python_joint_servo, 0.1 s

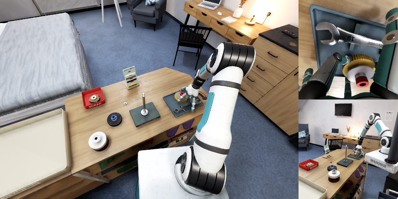R joints 22 45 99 9 37 -98, 577 -183 20, 3 9 -100, 36 93 9, 108, tips 0 2 140, 111 -36 130, 55 73 146, -56 73 145, -110 -35 130. Torso joints 724. Base. Head -5 54. Camera 16 179 821, 59 -6 -81, -9 -100 0
arm.servo_j([0.384, 0.784, 1.724, 0.154, 0.641, -1.709])
arm.gripper.move(0.108)
arm.move_thumb(0.000, 0.002, 0.140)
arm.move_index(0.111, -0.036, 0.130)
arm.move_middle(0.055, 0.073, 0.146)
arm.move_ring(-0.056, 0.073, 0.145)
arm.move_little(-0.110, -0.035, 0.130)
torso.move(0.724)
base.move(0.000, 0.000, 0.000)
head.move(-0.093, 0.940)

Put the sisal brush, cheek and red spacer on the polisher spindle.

arm.servo_j([0.381, 0.776, 1.727, 0.145, 0.645, -1.698])
arm.gripper.move(0.093)
arm.move_thumb(0.000, 0.008, 0.136)
arm.move_index(0.112, -0.036, 0.129)
arm.move_middle(0.045, 0.066, 0.150)
arm.move_ring(-0.047, 0.066, 0.149)
arm.move_little(-0.111, -0.036, 0.129)
head.move(-0.091, 0.940)
